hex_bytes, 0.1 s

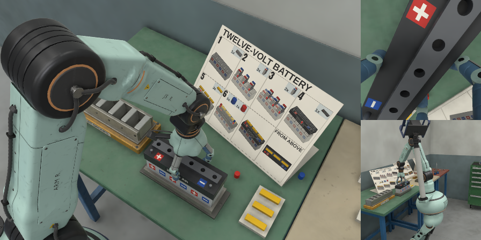R 26 828 474, 2 100 1, 56 -2 83, 82, tips 0 -58 148, 37 24 150, -37 24 150. Base. Camera 938, 0 80 59, 100 -1 0

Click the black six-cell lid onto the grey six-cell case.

80080081680080080087B800800800800800800800800800800800800
